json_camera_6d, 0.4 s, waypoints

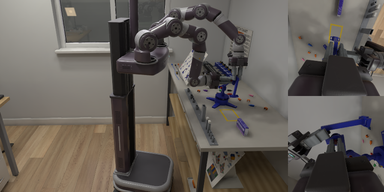R 525 -97 1389, 100 -2 2, 0 87 50, 13. L 550 -106 1345, 1 97 23, -100 1 -1, 21. Base. Camera 725, -1 -91 -42
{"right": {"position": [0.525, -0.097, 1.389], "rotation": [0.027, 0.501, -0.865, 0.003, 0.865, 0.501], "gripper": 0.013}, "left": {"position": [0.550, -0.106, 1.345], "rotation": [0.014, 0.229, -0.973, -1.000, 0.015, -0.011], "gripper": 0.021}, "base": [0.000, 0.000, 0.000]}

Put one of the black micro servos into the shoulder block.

{"right": {"position": [0.525, -0.097, 1.389], "rotation": [0.027, 0.501, -0.865, 0.003, 0.865, 0.501], "gripper": 0.026}, "left": {"position": [0.550, -0.106, 1.344], "rotation": [0.016, 0.229, -0.973, -1.000, 0.014, -0.013], "gripper": 0.021}, "base": [0.000, 0.000, 0.000]}
